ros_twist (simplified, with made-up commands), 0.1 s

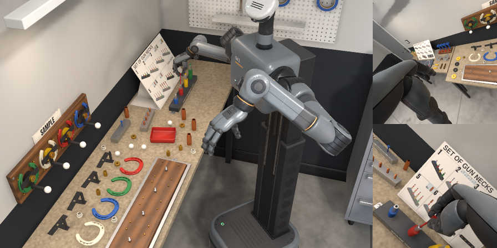R 145 -624 1036, 3 -1 -100, 81 -58 3, 3, tips 16 35 123, 24 54 125, 6 55 124, -14 43 56. L 472 381 1431, 0 0 -100, -100 0 0, 96, tips 17 13 122, 29 -106 123, 6 -107 125, -18 -107 121. Base. Camera 1005 1250 2318, -33 -71 -63, -89 45 -3

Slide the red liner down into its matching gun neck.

right_twist: {linear: {x: 0.000, y: 0.000, z: 0.000}, angular: {x: 0.00, y: 0.00, z: 0.00}}
right_gripper: {position: 0.005}
right_thumb: {thumb_x: 0.000, thumb_y: 0.000, thumb_z: 0.000}
right_index: {index_x: 0.000, index_y: 0.000, index_z: 0.000}
right_middle: {middle_x: 0.000, middle_y: 0.000, middle_z: 0.000}
right_ring: {ring_x: 0.000, ring_y: 0.000, ring_z: 0.000}
left_twist: {linear: {x: 0.000, y: 0.000, z: 0.000}, angular: {x: 0.00, y: 0.00, z: 0.00}}
left_gripper: {position: 0.096}
left_thumb: {thumb_x: 0.000, thumb_y: 0.000, thumb_z: 0.000}
left_index: {index_x: 0.000, index_y: 0.000, index_z: 0.000}
left_middle: {middle_x: 0.000, middle_y: 0.000, middle_z: 0.000}
left_ring: {ring_x: 0.000, ring_y: 0.000, ring_z: 0.000}
cmd_vel: {linear: {x: 0.000, y: 0.000}, angular: {z: 0.00}}
